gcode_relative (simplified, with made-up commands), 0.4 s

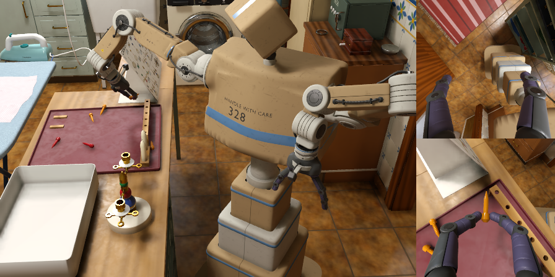R -79 -698 916, -53 0 -85, -1 100 0, 13, tips 0 -15 146, 0 14 146. L 260 227 1041, 0 0 -100, 0 -100 0, 126, tips 0 75 146, 0 -74 147. Base. Camera 1163 508 1894, -68 -44 -58, -53 85 -1

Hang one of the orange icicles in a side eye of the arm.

T1 G91 G1 X1.5 Y0.6 Z-0.6 A0.0 B0.0 C0.0 S0.0
